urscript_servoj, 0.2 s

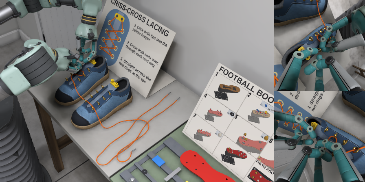R joints 118 1 -113 113 -143 64 81, 500 141 114, 61 39 -69, -57 -39 -72, 8, tips 0 24 111, 5 -1 144, -6 -2 144. L joints 100 34 -91 72 -94 118 -147, 521 159 127, -31 -38 -87, -77 -43 47, 21, tips 0 -28 103, 12 -6 146, -12 -7 147. Torso joints 202. Base. Camera 461 -954 1000, 18 69 -70, 97 -26 0
servoj([2.0627, 0.0256, -1.9780, 1.9803, -2.4909, 1.1223, 1.4134]) # right
rq_move(241) # right
set_thumb([0.000, 0.024, 0.111]) # right
set_index([0.005, -0.001, 0.144]) # right
set_middle([-0.006, -0.002, 0.144]) # right
servoj([1.7418, 0.5940, -1.5893, 1.2624, -1.6430, 2.0669, -2.5574]) # left
rq_move(217) # left
set_thumb([0.000, -0.028, 0.103]) # left
set_index([0.012, -0.006, 0.146]) # left
set_middle([-0.012, -0.007, 0.147]) # left
set_torso([0.202])
set_base([0.000, 0.000, 0.0000])

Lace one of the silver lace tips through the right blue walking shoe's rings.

servoj([2.0629, 0.0256, -1.9775, 1.9813, -2.4938, 1.1235, 1.4151]) # right
rq_move(227) # right
set_index([-0.010, -0.006, 0.134]) # right
set_middle([0.009, -0.006, 0.134]) # right
servoj([1.7253, 0.5965, -1.5822, 1.2909, -1.6461, 2.0421, -2.5233]) # left
set_thumb([0.000, -0.028, 0.101]) # left
